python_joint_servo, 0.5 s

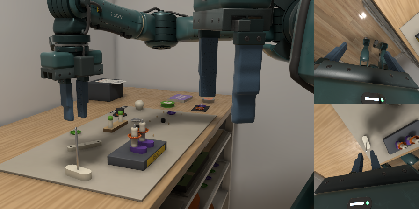R joints 85 24 -75 76 -98 101 -81, 542 -123 992, 0 0 -100, -74 -67 0, 22. L joints 104 51 -80 123 -71 103 -105, 348 181 1085, 0 0 -100, 0 -100 0, 110. Torso joints 392. Base. Camera 471 535 1165, -13 -96 -24, -99 14 0
right.servo_j([1.479, 0.425, -1.314, 1.331, -1.703, 1.760, -1.418])
right.gripper.move(0.022)
left.servo_j([1.815, 0.890, -1.392, 2.143, -1.235, 1.791, -1.837])
left.gripper.move(0.110)
torso.move(0.392)
base.move(0.000, 0.000, 0.000)

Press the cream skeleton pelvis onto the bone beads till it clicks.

right.servo_j([1.445, 0.430, -1.329, 1.335, -1.727, 1.722, -1.422])
